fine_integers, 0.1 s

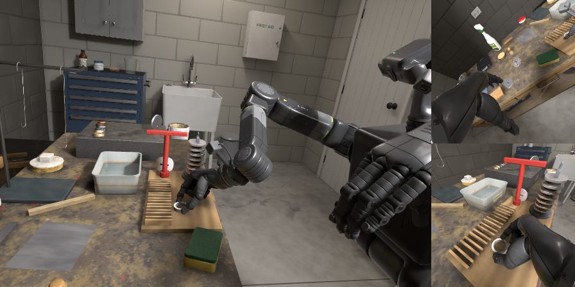R 598 -89 26, 56 15 -82, 27 -96 0, 21, tips 16 19 124, 16 66 125, 7 44 69, -10 40 61, -21 39 55. L 381 282 238, 0 0 -100, -100 0 0, 96, tips 15 12 123, 21 -106 124, 4 -106 125, -13 -107 122, -28 -104 102. Base. Camera 657 542 411, -19 -93 -32, -98 16 12
59844,-8949,2594,-28918,-3967,-9181,2105,1616,1896,12428,1550,6597,12530,673,4404,6870,-987,3979,6110,-2073,3914,5536,38055,28196,23765,22178,-22218,10,9600,1504,1197,12309,2111,-10564,12424,399,-10618,12530,-1256,-10691,12154,-2815,-10436,10223,0,0,0

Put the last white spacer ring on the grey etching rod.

59869,-9048,2880,-28945,-3966,-9169,634,1607,3102,12195,1713,5571,12239,671,4402,6663,-993,3991,5882,-2081,3937,5398,38064,28183,23769,22185,-22223,9,9600,1502,1197,12309,2111,-10565,12424,399,-10618,12530,-1256,-10691,12154,-2815,-10436,10223,-4,-10,-2
